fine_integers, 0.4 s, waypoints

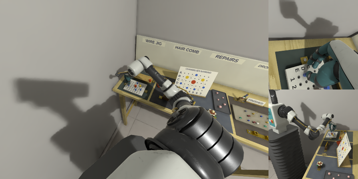R 490 -363 891, -5 1 -100, 95 -31 -5, 12, tips 15 33 124, 23 60 126, 7 60 125, -10 40 66, -21 39 59. Base. Head -40 49. Camera 68 -54 1436, 47 -42 -77, -64 -76 2
48999,-36323,89140,-25104,-18184,490,1211,1455,3293,12399,2336,6026,12554,654,5982,12485,-998,4003,6575,-2147,3866,5900,0,0,0,-7008,8490

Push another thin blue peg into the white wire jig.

48779,-36466,87985,-25127,-18163,532,1124,1560,3338,12496,2332,6019,12555,657,5989,12483,-1004,4033,6556,-2121,3868,5867,3,-3,1,-7001,8491
